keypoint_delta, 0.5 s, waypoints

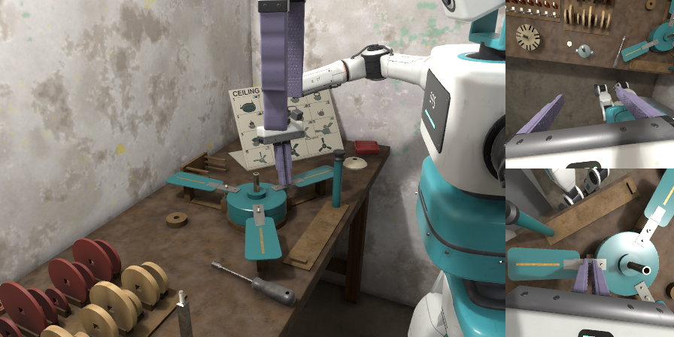R 79 534 1092, 8 98 -19, -91 -1 -41, 9. L 35 133 489, 0 100 0, 22 0 98, 128. Base. Camera 626, -1 41 91, 100 3 0

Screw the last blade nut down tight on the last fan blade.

R526502497438500480458500527 L500500500 B500500500
